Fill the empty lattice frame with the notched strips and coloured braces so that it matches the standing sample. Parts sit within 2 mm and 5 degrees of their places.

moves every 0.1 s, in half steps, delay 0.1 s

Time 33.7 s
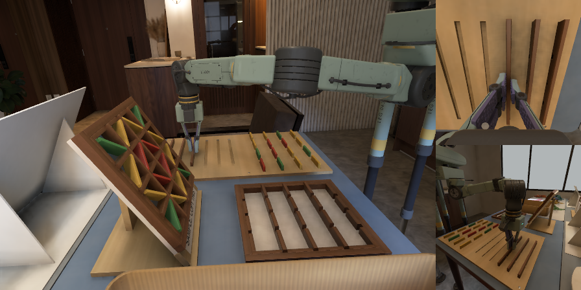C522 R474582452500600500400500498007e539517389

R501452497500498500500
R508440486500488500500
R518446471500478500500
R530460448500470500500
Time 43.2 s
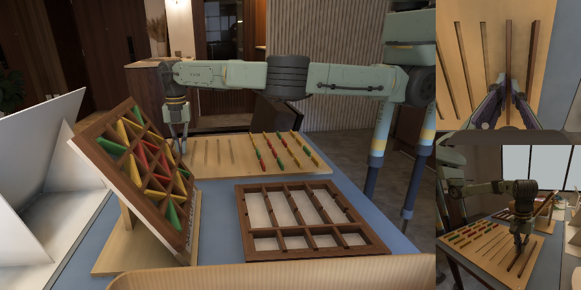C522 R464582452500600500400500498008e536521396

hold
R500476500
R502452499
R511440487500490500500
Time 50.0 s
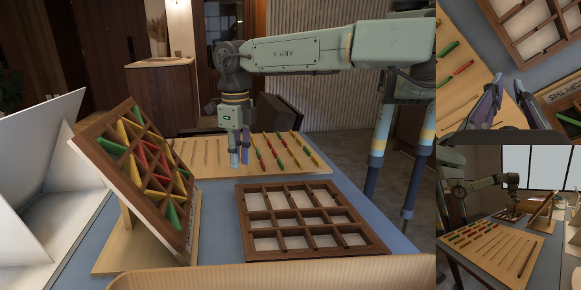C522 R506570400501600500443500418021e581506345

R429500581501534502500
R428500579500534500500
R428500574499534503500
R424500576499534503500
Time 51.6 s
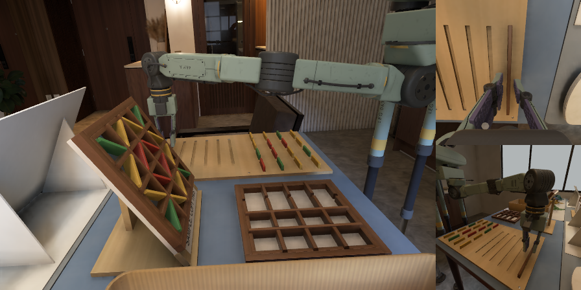C522 R453576452500600500400500497021e533520409

hold
hold
hold
hold
R500514500
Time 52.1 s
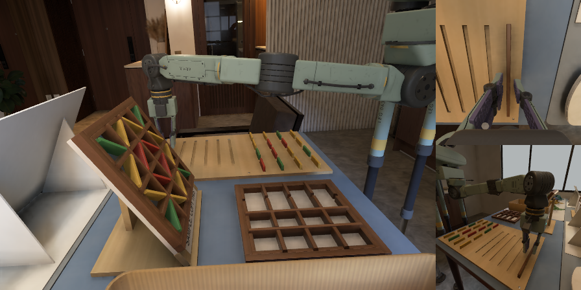C522 R453577452500600500400500498021e533520409

R500526500
R499528498
R499518498500500500479
R500508500
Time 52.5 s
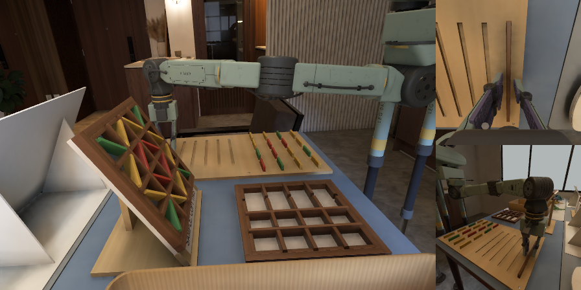C522 R453581451500600500400500498021e533522409

R500504500
hold
hold
hold
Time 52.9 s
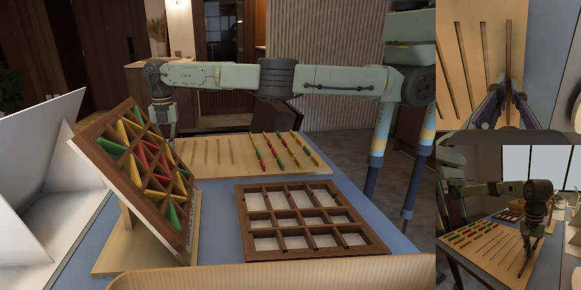C522 R453582451500600500400500498008e533523409

hold
R500476500
R502452499500498500500
R511440491500488500500
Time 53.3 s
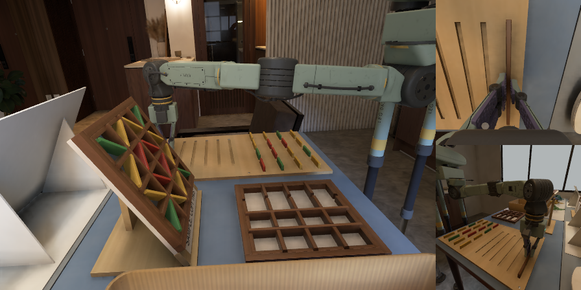C522 R453579451500600500400500498007e533521409

R524446477500478500500
R542462457500470500500
R561476442501464497500
R571488431501462497500
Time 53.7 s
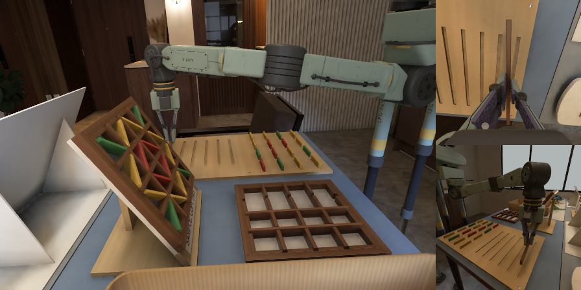C522 R458570447499600499401499484007e536515400

R578496427501462497500
R580500423501462497500
R580500423501462497500
R579500424501462497500
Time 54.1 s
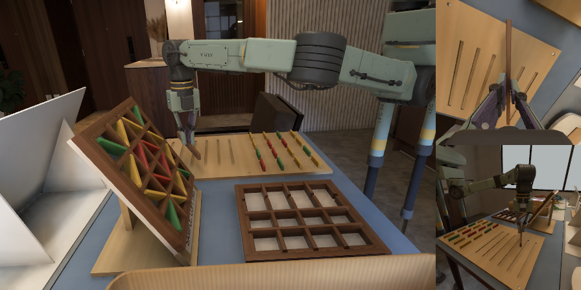C522 R476568429499600500411499454007e550510371

R579500424501462497500
R580500423501462497500
R579500424501464497500
R579500424501464497500
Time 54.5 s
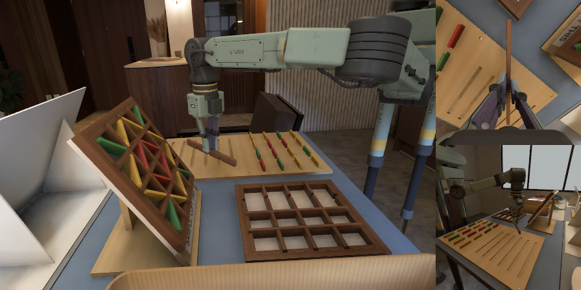C522 R491568415499600500426499433007e562507358

R579500424499462498500
R580500423499460498500
R580500423501462497500
R579500422502462499500
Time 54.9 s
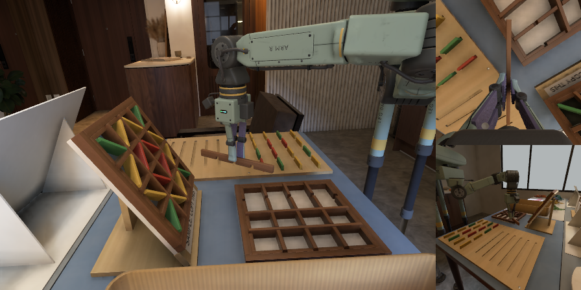C522 R508568399499600500447499415007e582504346

R578502423500462500500
R576504428499462498500
R567508436501462497500
R553512448501462497500
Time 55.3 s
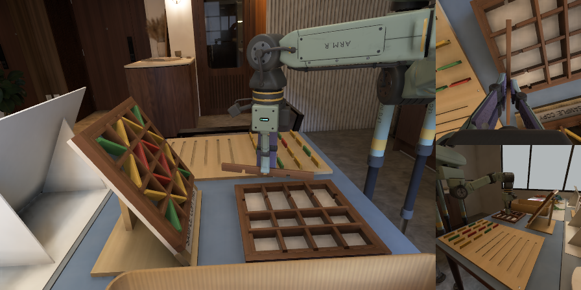C522 R525568383499600500472500404007e604502338

R541516460499464498500
R526518473499472498500
R513516486500482500500
R506514494500490500500
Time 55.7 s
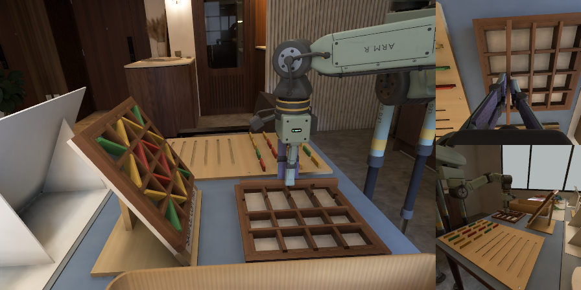C522 R534571374500600500498500400007e616502337

R502510499
R500508500
hold
R500502500
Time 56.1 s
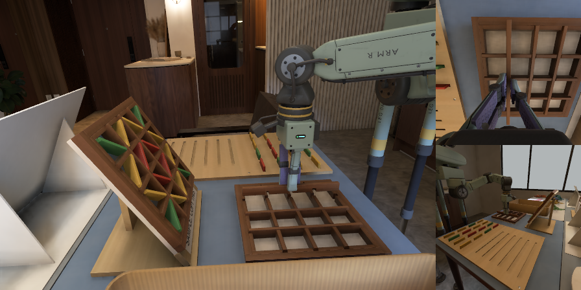C522 R535574373500600500502500400007e617503336

hold
hold
R500502500501500502500
R500504500
R500508500
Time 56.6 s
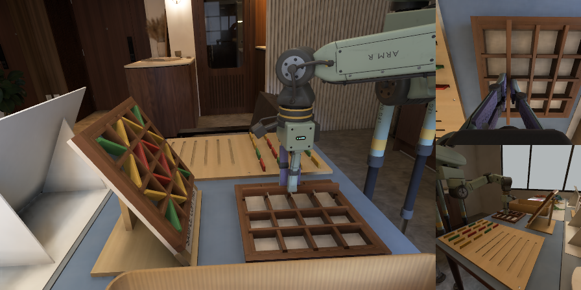C522 R535574373500600500502500400007e617503336

R500512500
R501512502
R501512502
R500510500
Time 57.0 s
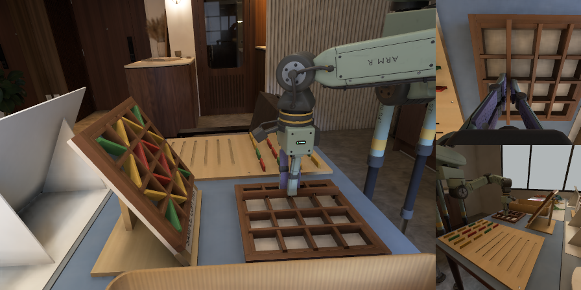C522 R535577373500600500502500400007e617504336

R498508501
R500504500
R500502500
hold
hold
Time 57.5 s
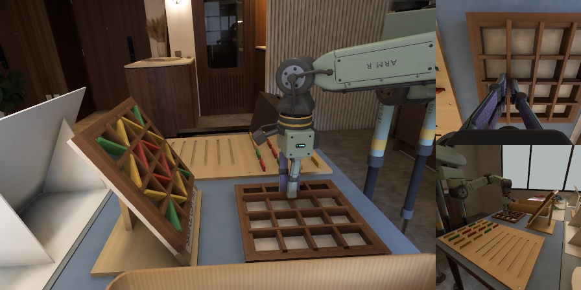C522 R535578373500600500502500400007e617505336

R500500500500500500514
hold
hold
hold
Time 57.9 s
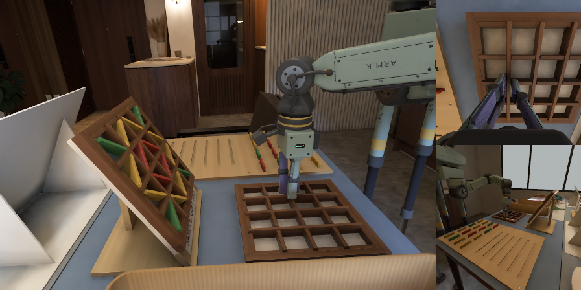C522 R535578373500600500502500400014e617505336

hold
hold
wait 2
R500488500e503502498
R500476500
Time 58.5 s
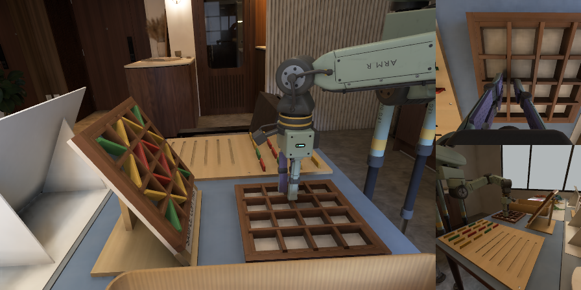C522 R535577373500600500502500400021e617505336

R500470500
R500470500
R500476500
R500484500
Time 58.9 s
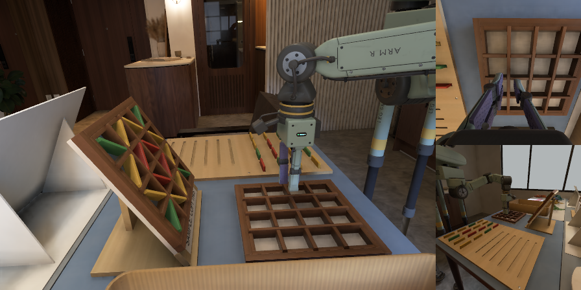C522 R535572373499600500502500400021e618503336

R500492500
hold
hold
hold
B496501500
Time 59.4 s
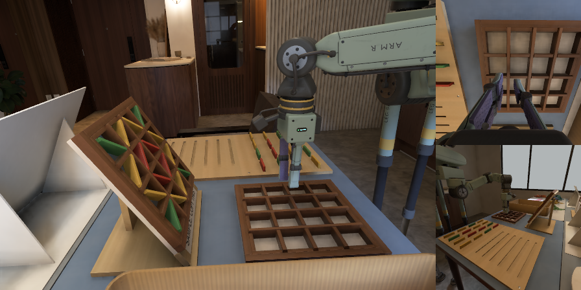C522 R535570373500600500502500400021e618502337

B484506500
B470513500
B459518500
B457519500
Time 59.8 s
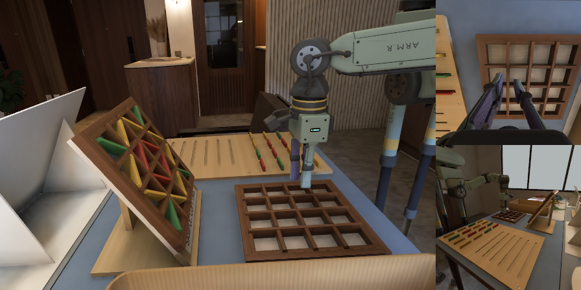C522 R544570372500600500502500400021e624502336

B464516500
B477510500
hold
R496504500500500500500
